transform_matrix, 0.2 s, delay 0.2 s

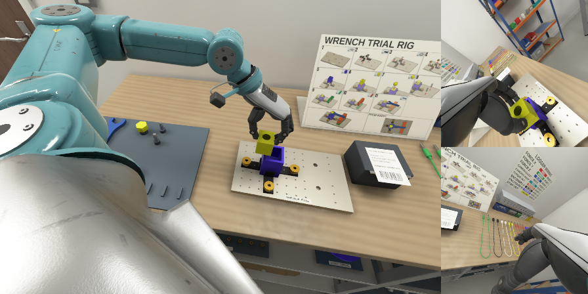R 537 -279 344, 0 1 -100, 100 0 0, 96, tips 15 -12 123, 21 106 124, 4 106 125. L 416 247 153, 1 -3 -100, -61 79 -3, 35, tips 15 -22 124, 24 -71 126, 7 -72 125. Base. Head 50 50. Camera 105 59 517, 42 49 -76, 76 -65 0
right matrix: 0.003 1.000 0.005 0.537 1.000 -0.003 0.005 -0.279 0.005 0.005 -1.000 0.344; gripper: 0.096; thumb: 0.015 -0.012 0.123; index: 0.021 0.106 0.124; middle: 0.004 0.106 0.125
left matrix: -0.793 -0.609 0.013 0.416 -0.609 0.792 -0.026 0.247 0.005 -0.028 -1.000 0.153; gripper: 0.035; thumb: 0.015 -0.022 0.124; index: 0.024 -0.071 0.126; middle: 0.007 -0.072 0.125
base: 0.000 0.000 0.000
head: 0.868 0.867

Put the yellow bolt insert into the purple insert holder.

right matrix: 0.003 1.000 0.005 0.537 1.000 -0.003 0.006 -0.279 0.006 0.005 -1.000 0.344
left matrix: -0.790 -0.613 0.024 0.437 -0.614 0.789 -0.024 0.226 -0.004 -0.034 -0.999 0.147; gripper: 0.020; thumb: 0.016 -0.040 0.120; index: 0.023 -0.061 0.122; middle: 0.006 -0.062 0.122
head: 0.866 0.866
